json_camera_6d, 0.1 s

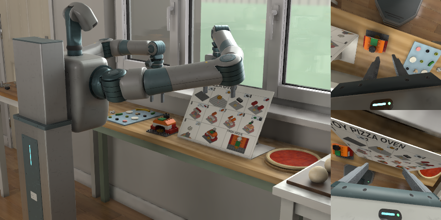R 236 -76 1980, 0 96 27, 81 16 -57, 128. L -41 -52 2247, 1 96 26, -95 -7 30, 45. Base. Camera 692, 0 -96 -26
{"right": {"position": [0.236, -0.076, 1.980], "rotation": [0.591, -0.214, 0.778, 0.807, 0.157, -0.569], "gripper": 0.128}, "left": {"position": [-0.041, -0.052, 2.247], "rotation": [-0.313, 0.253, -0.915, -0.950, -0.073, 0.305], "gripper": 0.045}, "base": [0.000, 0.000, 0.000]}

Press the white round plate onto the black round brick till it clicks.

{"right": {"position": [0.236, -0.077, 1.980], "rotation": [0.591, -0.214, 0.778, 0.807, 0.156, -0.570], "gripper": 0.128}, "left": {"position": [-0.090, -0.056, 2.298], "rotation": [-0.178, 0.260, -0.949, -0.984, -0.047, 0.172], "gripper": 0.045}, "base": [0.000, 0.000, 0.000]}
